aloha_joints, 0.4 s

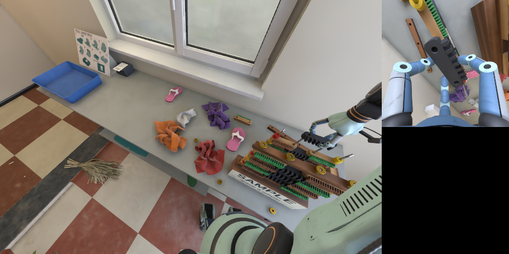R joints 37 23 96 5 55 -141, 392 -301 265, -2 1 -100, -19 98 1, 48, tips 0 -31 145, 32 18 146, -26 13 145. Torso joints 277. Base. Camera 42 220 774, 54 8 -84, 14 -99 0
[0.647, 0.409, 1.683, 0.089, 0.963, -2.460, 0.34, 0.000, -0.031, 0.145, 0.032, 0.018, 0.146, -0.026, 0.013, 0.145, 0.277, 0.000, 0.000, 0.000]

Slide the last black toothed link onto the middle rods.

[0.641, 0.459, 1.714, 0.094, 0.882, -2.464, 0.23, 0.000, -0.028, 0.145, 0.023, 0.012, 0.144, -0.021, 0.014, 0.144, 0.277, 0.000, 0.000, 0.000]
